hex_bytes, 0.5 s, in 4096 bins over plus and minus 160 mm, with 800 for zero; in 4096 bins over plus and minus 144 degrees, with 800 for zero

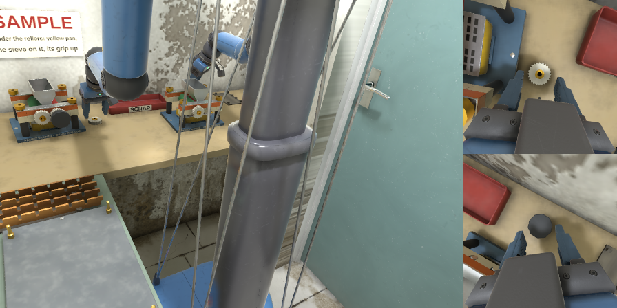R -111 487 1353, -43 89 16, 35 0 94, 52. L -410 526 1061, -23 93 29, 78 0 62, 54. Base. Camera 572, 6 51 86, 99 -12 0

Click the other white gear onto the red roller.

7F180181F8008008007228008008047FD800807567800800800
